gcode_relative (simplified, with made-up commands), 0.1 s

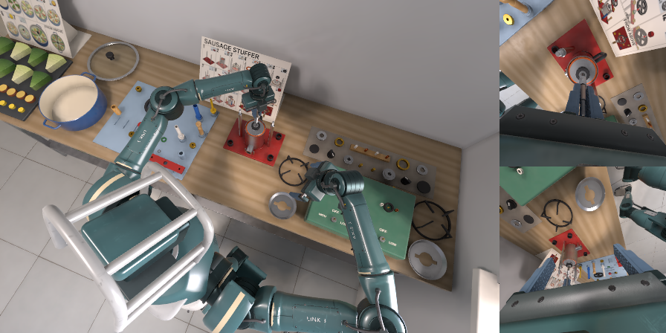R 441 -185 325, 10 41 -91, -100 2 -10, 110. L 595 112 251, -1 0 -100, 86 -50 0, 11. Base. Camera 135 -178 1081, 30 20 -93, 60 -80 2

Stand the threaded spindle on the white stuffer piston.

T2 G91 G1 X0.8 Y0.8 Z-1.8 A0.0 B0.0 C0.0 S0.0
